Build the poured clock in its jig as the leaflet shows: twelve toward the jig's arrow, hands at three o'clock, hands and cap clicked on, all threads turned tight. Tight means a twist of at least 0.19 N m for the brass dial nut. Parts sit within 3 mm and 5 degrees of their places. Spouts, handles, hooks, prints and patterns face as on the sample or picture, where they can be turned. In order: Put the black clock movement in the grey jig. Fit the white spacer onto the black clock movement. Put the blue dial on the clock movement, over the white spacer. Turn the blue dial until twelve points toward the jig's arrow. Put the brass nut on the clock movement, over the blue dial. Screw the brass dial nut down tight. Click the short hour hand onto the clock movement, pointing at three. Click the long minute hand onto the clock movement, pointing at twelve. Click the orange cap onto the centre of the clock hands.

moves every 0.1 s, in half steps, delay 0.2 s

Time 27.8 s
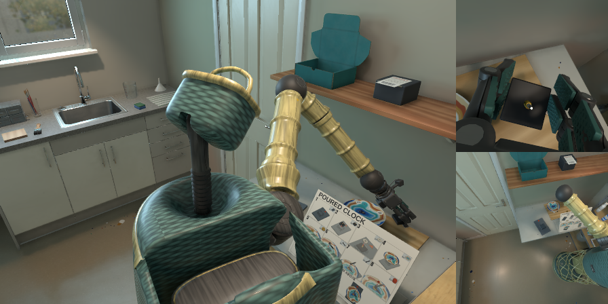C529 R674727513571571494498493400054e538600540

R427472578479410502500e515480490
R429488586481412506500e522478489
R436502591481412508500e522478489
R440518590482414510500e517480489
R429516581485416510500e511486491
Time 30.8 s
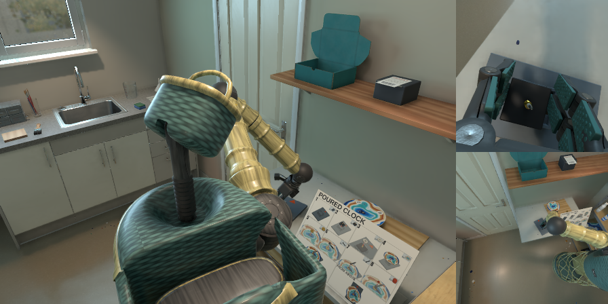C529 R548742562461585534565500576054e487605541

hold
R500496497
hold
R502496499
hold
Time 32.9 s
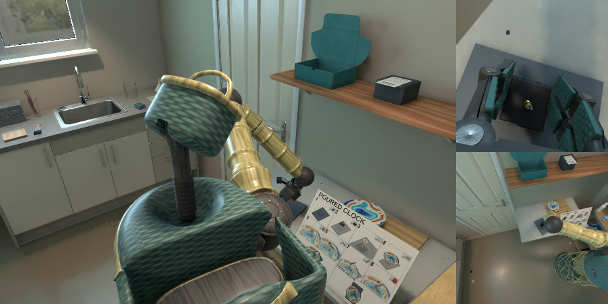C529 R551749566460585534565500576054e491612545

hold
hold
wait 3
R499498498500500500511
hold
hold
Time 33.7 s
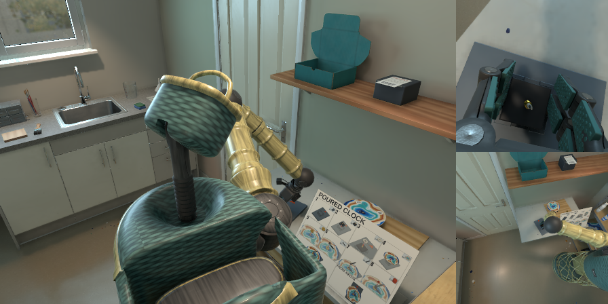C529 R551751566460585534565500576054e492613545

hold
hold
hold
R503490495
R509474489
R519452479
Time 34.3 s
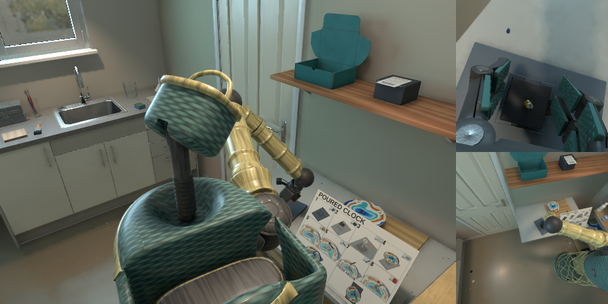C529 R551751565460585534565500576065e492613545

R520432468500502500493
R501422455495510504500
R473418447492520509500
R445426450486542520500
R425438458476564531500
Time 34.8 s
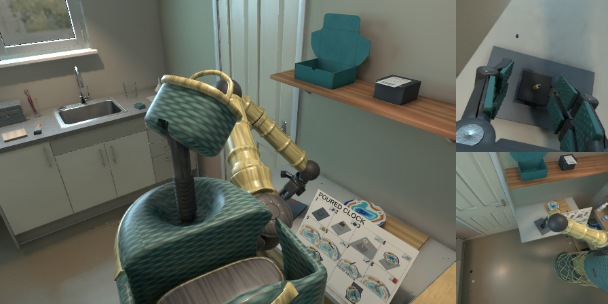C529 R553735557461585534569503572058e491602541

R407462474469576537500
R396486488464580541500
R395508500463582539500
R396522504459584538500
R396530501457584536500e479468468
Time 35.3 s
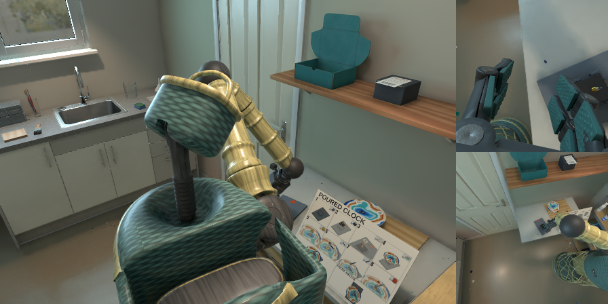C529 R530724550459582540591540511058e481582526

R398534497456584532500e487470469
R400532490452584527500
R399528483451584523500
R398518476452584517500
R400508469452586512500e529446460
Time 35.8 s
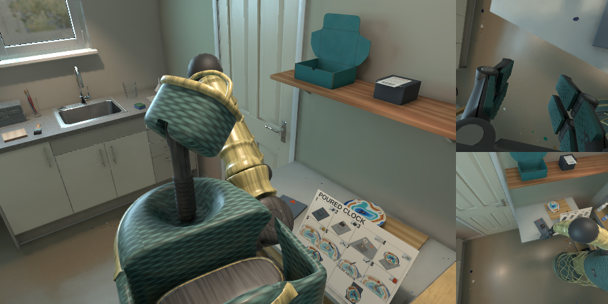C529 R502733549466586537550550429058e475573517

R402492465454588508500e561438464
R404480461454588502500e587442473
R407468464458590496500e592454482
R413462469461590491500e573470488
R426460474467580489500e538482489
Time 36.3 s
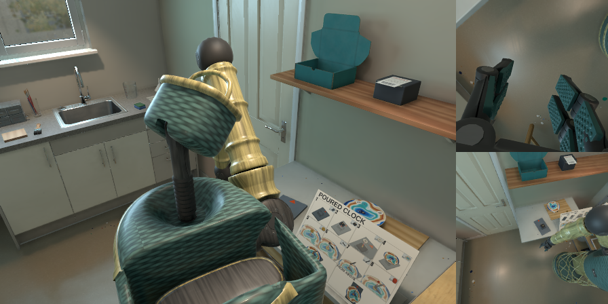C529 R474732540483597519471514405058e484559507

R439464484473568486500e507490489
R458474491482546491500
R476484497492524496500
R492492499496510498500
R498498501
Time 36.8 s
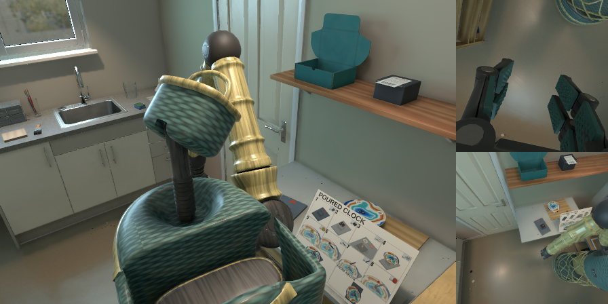C529 R457723535499600501422500438058e490554502

hold
hold
hold
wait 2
R503502500
hold
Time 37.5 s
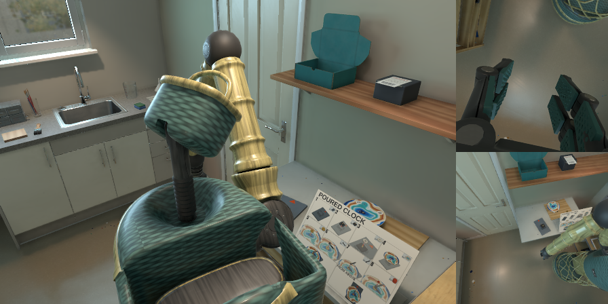C529 R457723535500600500420500440058e490554502

R500500500
hold
hold
B501500501
B505500501
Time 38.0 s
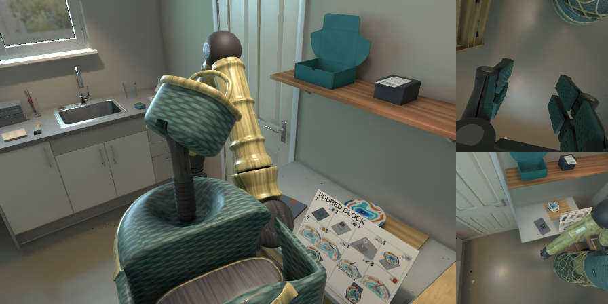C529 R457723535500600500420500440058e490554502

B511500502
B517500502
B522500503
B527500504
B533500505
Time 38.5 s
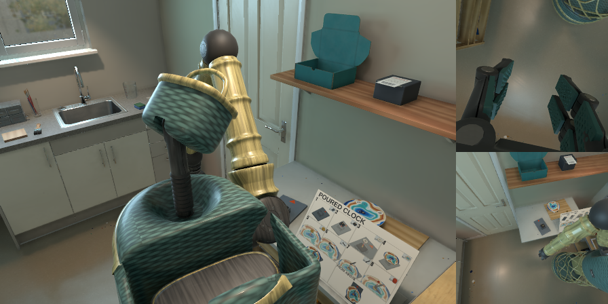C529 R455723539500600500420500440058e488554506

B538500506
B543500507
B547500508
B552500508
B555501509
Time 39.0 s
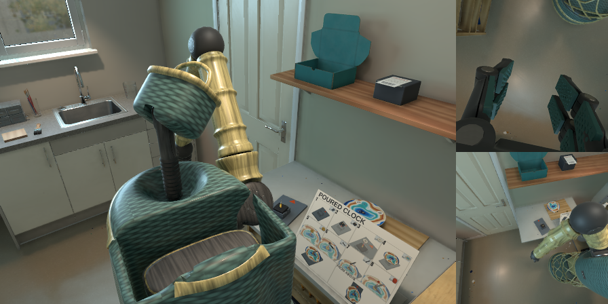C529 R442723558500600500422500438058e477554524

B558501509
B562501508
B564500508
B566501509
B567501511
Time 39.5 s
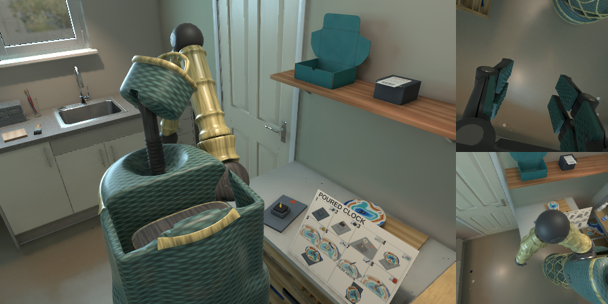C529 R421723585500600500424500435058e458554551

B569501510
B569501510
B569501510
B569501509
B568501510
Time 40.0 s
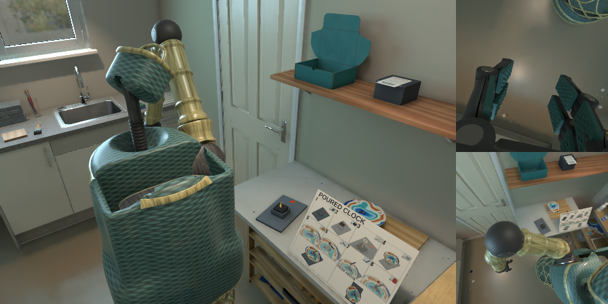C529 R396723616500600500427500432058e435554583

B567501510
B565500509
B562500508
B559501510
B556501510
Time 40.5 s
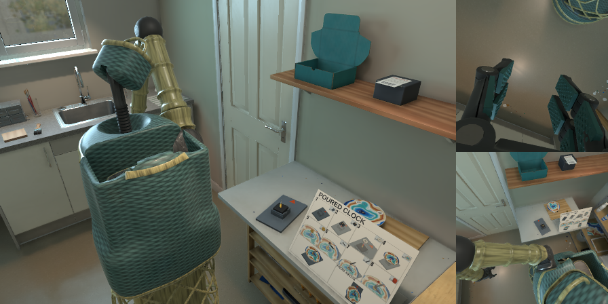C529 R371723646500600500429500430058e411554615

B553500507
B549500506
B544500507
B540500507
B535500506
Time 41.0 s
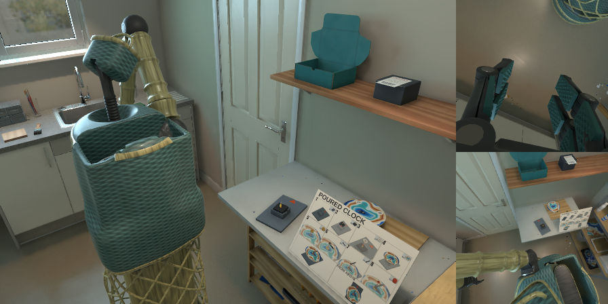C529 R350723669500600500431500427058e390554640

B530500505
B525500504
B519500503
B513500502
B508500502
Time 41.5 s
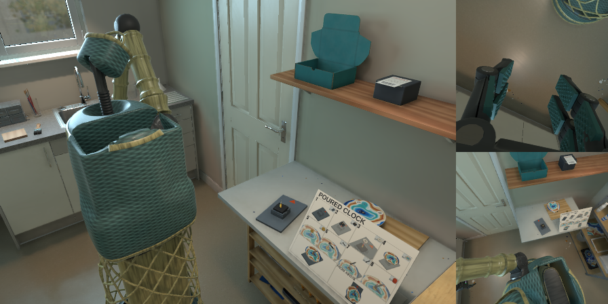C529 R337723681500600500433500426058e377554654

B503500500
B500500496
B499500491
B499500485
B500500479
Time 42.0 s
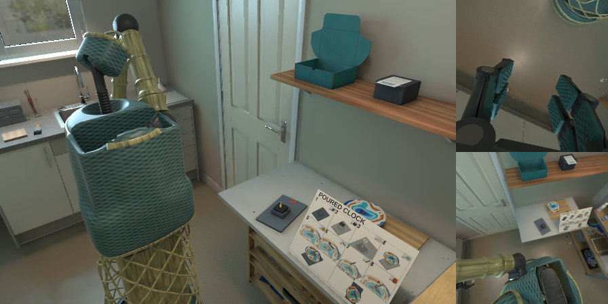C529 R336723684500600500433500426058e374554657

B500500474
R503500501 B500500468
B500500463
B500500458
B500500453
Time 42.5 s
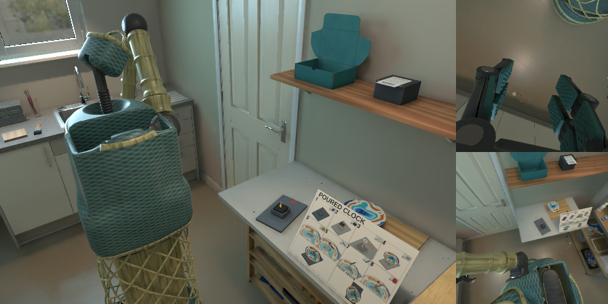C529 R351723687500600500425500433058e385554657

B500500448
B500500444
B500500440
B500500436
B500500433
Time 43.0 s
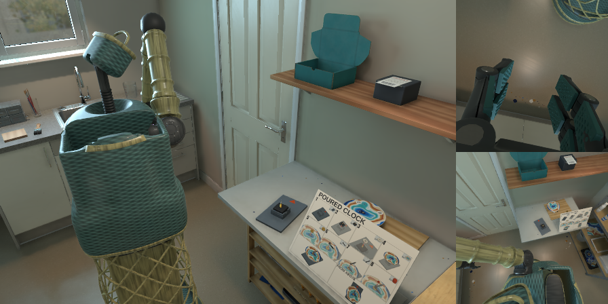C529 R380723690500600500414500449058e407554655

B500500429
R501498498 B500500426
B500500423
B500500421
R500500500 B500500419
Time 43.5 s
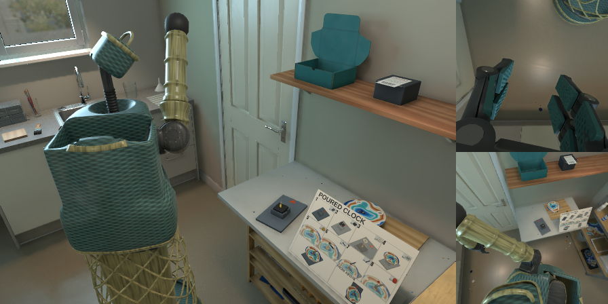C529 R416723686500600500404500471058e436554644

B500500418
B500500416
B500500415
B500500415
B500500415
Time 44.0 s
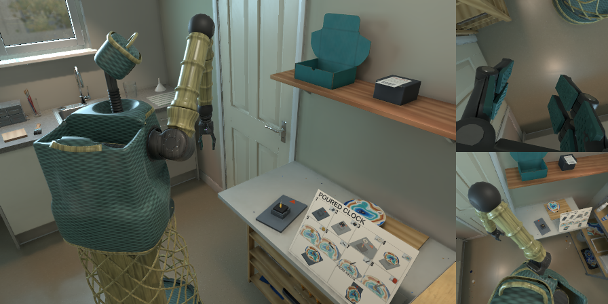C529 R464723665500600500400500505058e466554621

B500500415
B500500416
B500500417
B500500418
B500500420
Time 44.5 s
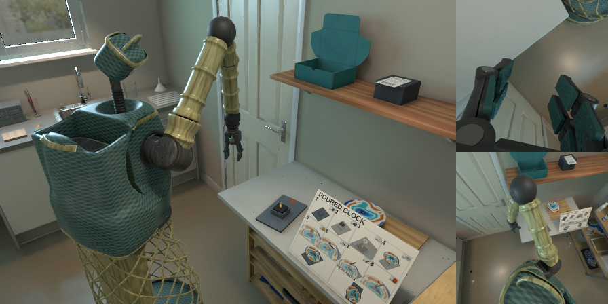C529 R500723631500600500407500536058e488554590

B500500422
B500500425
B500500427
B500500431
R498500501 B500500434
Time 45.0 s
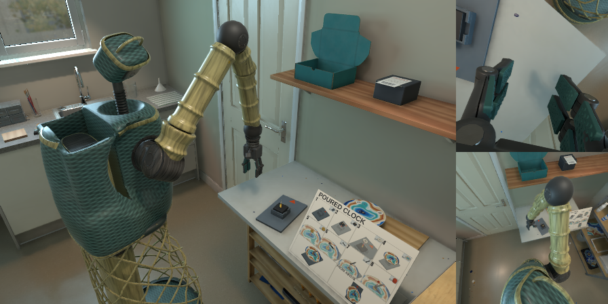C529 R522723592500600500422500562058e498554555

B500500438
B500500442
B500500447
B500500451
R500498503 B500500455
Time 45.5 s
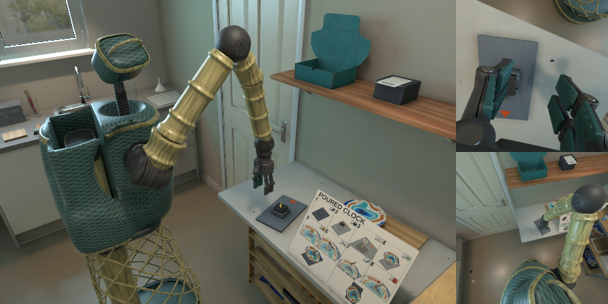C529 R530723560500600500437500578058e499554526

B500500460
B500500466
R499500501 B500500471
B500500476
B500500482
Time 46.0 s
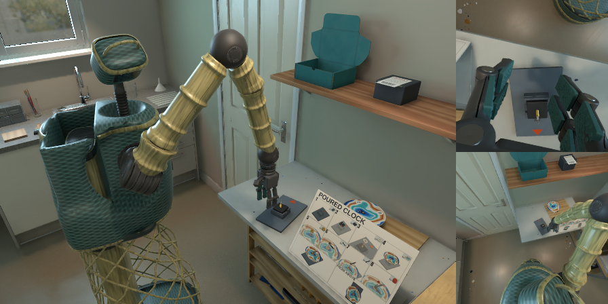C529 R532723533500600500452500588058e495554506

R499500504 B500500488
B500500493
hold
hold
hold
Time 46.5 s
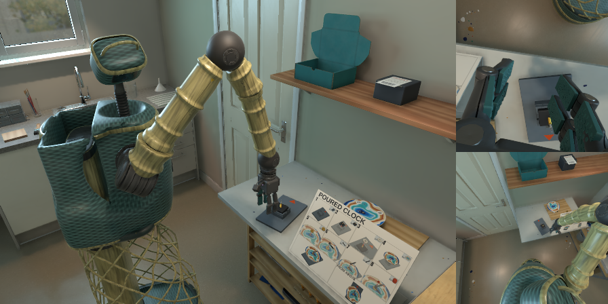C529 R531723526500600500456500590058e493554500

E506499
E527499
E558498
E592497
E618495
E630495
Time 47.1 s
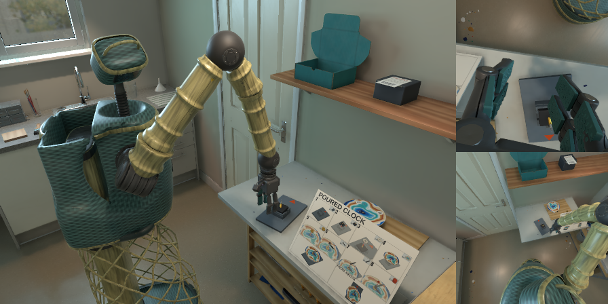C529 R531723526500600500456500590058e493554500

E628495
E610496
E580497
hold
hold
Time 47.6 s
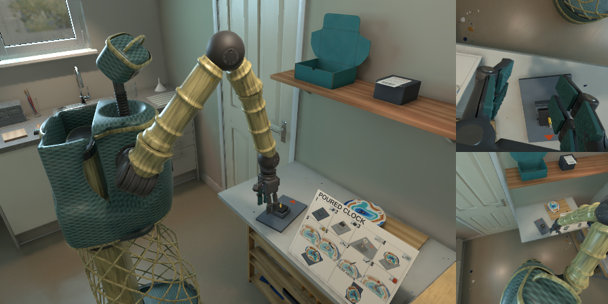C529 R531723526500600500456500590058e493554500

hold
hold
hold
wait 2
R512502506
R530506514500502500500
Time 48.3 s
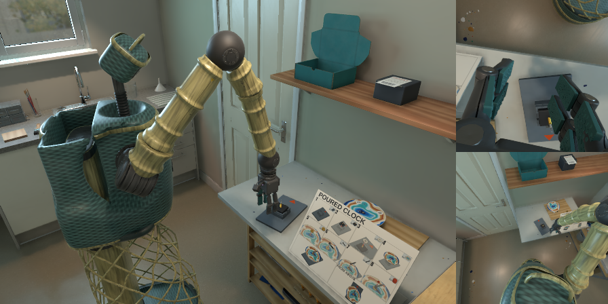C529 R531723526500600500456500590058e493554500

R556512525500504500500
R578516535498506502500
R594518541498508502500
R600520545500510500500
R599520549500510500500
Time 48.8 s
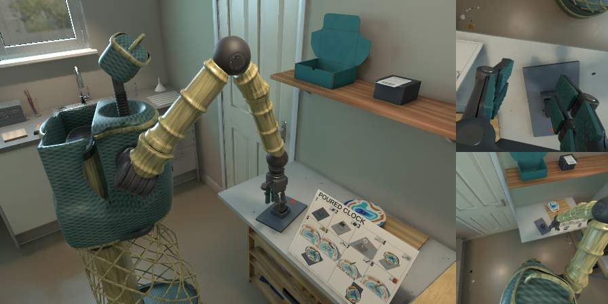C529 R543725531499600500459500591058e499559502

R601520549500508500500
R603520551500508498500
R604522547500508498500e546564520
R604524541502510498500
R606526531502510498500
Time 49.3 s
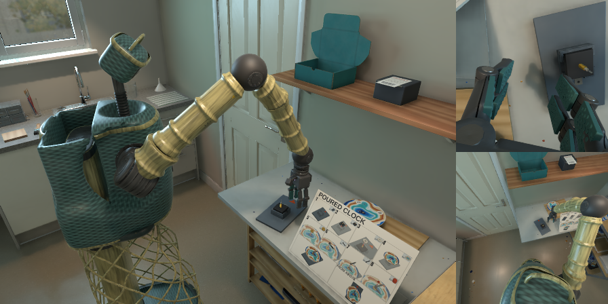C529 R571731544498600499467500594058e512575509

R610528517502508498500
R610530501502508496500
R604528475500508496500
R592528453500506496500
R571526441502504496500
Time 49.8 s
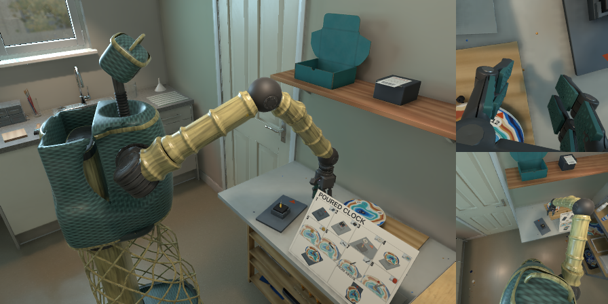C529 R597737550498600500474500597058e525596511

R547524440
R524522456
R508518478
R500512492
R500502496
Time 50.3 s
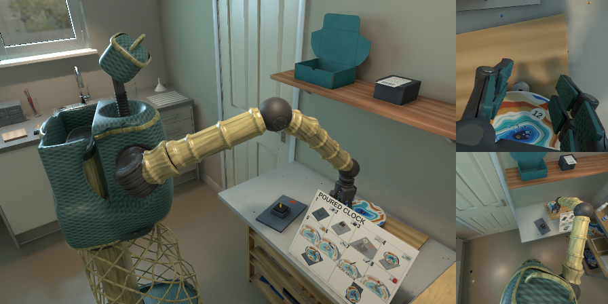C529 R617745537499600500478499598058e532609504

hold
hold
R498506500500500500489
R500514500
R500526500
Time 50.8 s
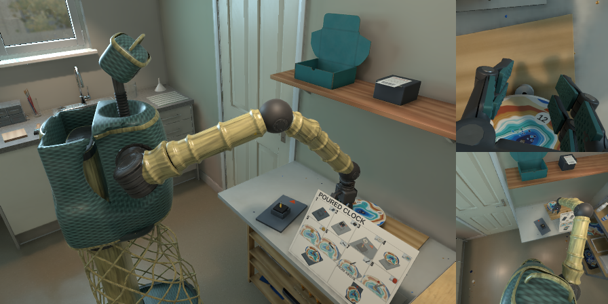C529 R617747535500600500478500598058e532610503

R502536500
R502544500
R504542500
R512532502498502498500
R520522506
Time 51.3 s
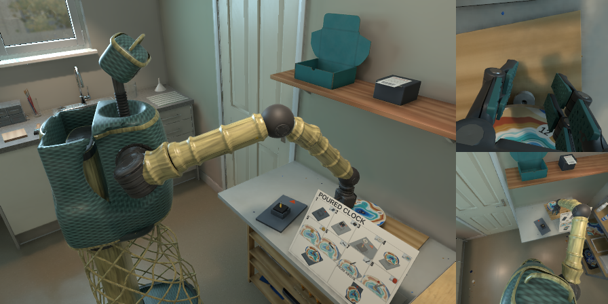C529 R617755535500600500478500598047e534616504

R520510506500500500500
R518504504
R514500502
R508500502
hold
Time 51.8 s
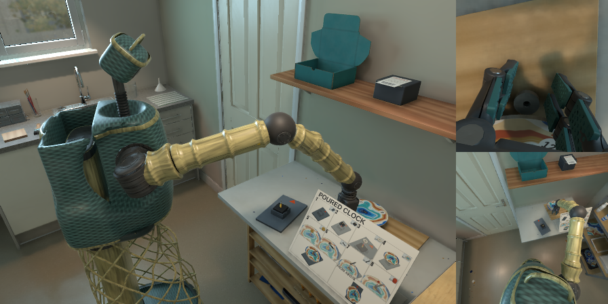C529 R622760536500600500478500598047e536623506

hold
R500500502500500500482
hold
hold
hold
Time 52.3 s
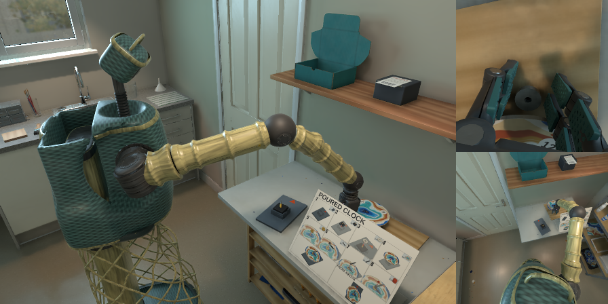C529 R623760536500600500478500598046e537624506

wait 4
R498498498
hold
hold
hold
R486496498
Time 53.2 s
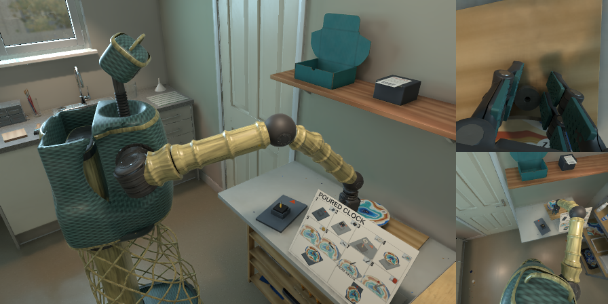C529 R623760536500600500478500598034e537624506

R474486494e492466488
R468456494e484442484
R468424498e476422486
R470404512498498504500e472422500
R472398532494494506500e470428514
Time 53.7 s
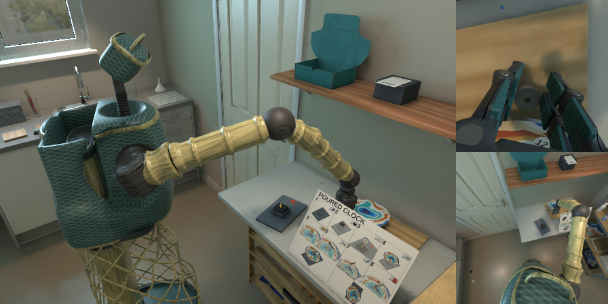C529 R618754535500600500478500598034e535617504

R459408548492484510500e470438528
R441424555492476512500e466438534
R419448555496470504500e462432526
R403470553500464494500e456426516
R394490545506462490500
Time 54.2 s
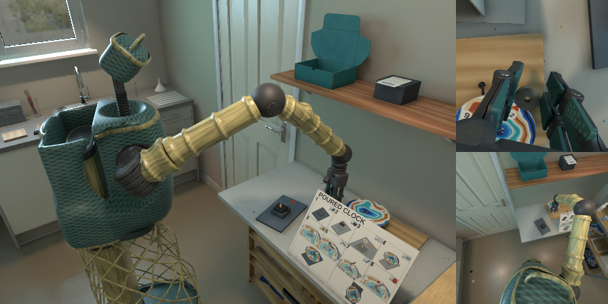C529 R606731546495600495465503594034e526597508

R392502537508464492500
R388512529506468498500
R386516523504474504500
R386516515502484506500
R388514507
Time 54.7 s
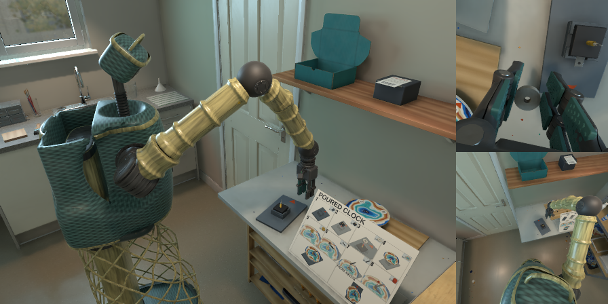C529 R576730556502600499437502578034e515580511

R402512501
R420512499
R448514497
R472516498
R490510498
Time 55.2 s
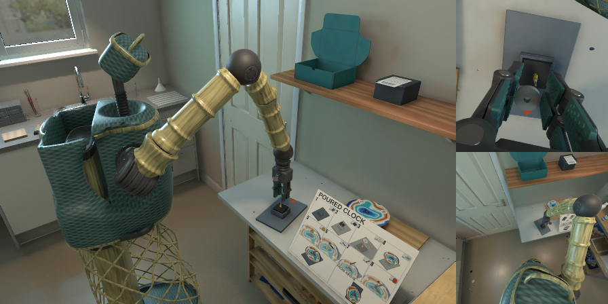C529 R550734557501600500434501575034e507571517

R498502500
R500498502
hold
hold
hold
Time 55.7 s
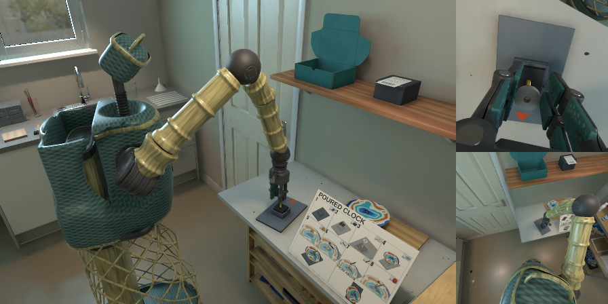C529 R548736557500600500434500575034e507572519

hold
R500504502
R502508504
R502516504
R500524502
R498528500
R500528500
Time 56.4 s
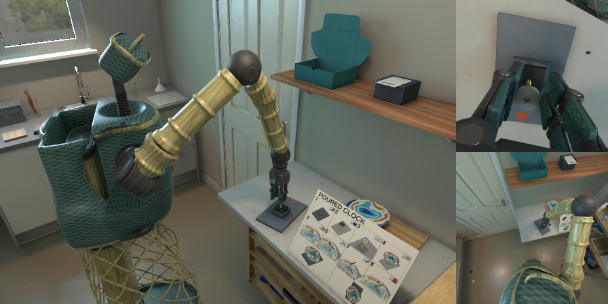C529 R549737558500600500434500575034e508573520

R500528500
R498528500
R500524500
R500520500
R500516500
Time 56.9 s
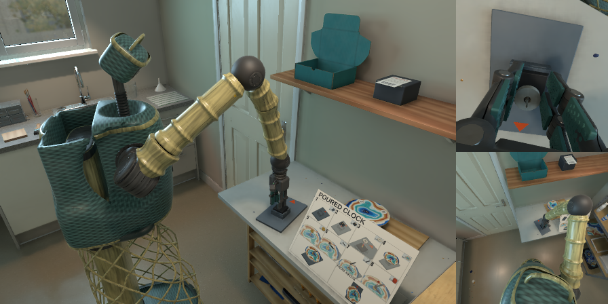C529 R548745558500600500434500575034e511579523

R500514502
R500508502
R498504500
hold
hold
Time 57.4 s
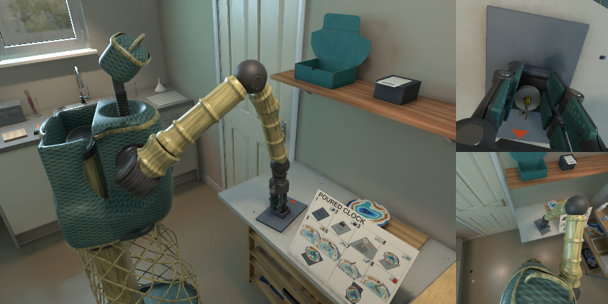C529 R549750558500600500434500575034e513582525

R500500500
hold
R500500500500500500511
hold
hold
hold
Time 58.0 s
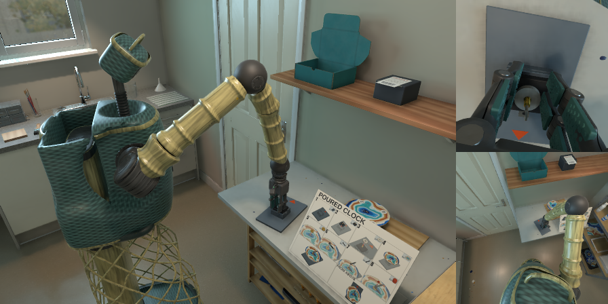C529 R548750558500600500434500575034e513582525

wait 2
R500486500
R498468500
R498442502
R498426502500500500495e472450462
R498438500
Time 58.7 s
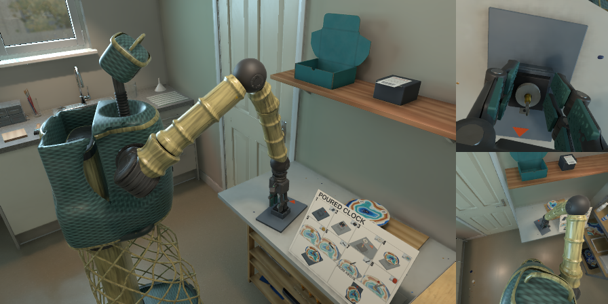C529 R549748558500600500434500575045e511580524

R500460498
R502482500
hold
hold
hold
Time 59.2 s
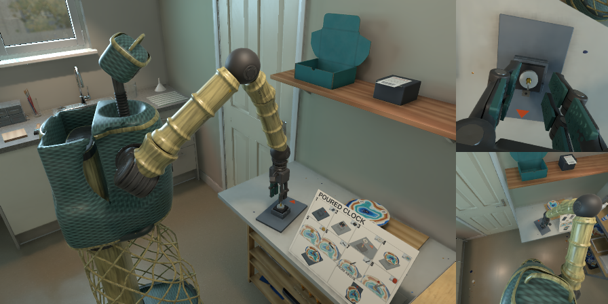C529 R548734558500600500434500575040e506570518

hold
hold
hold
R500500502
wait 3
R508498502506504496500
R520498502516512490500
R540498502528524482500
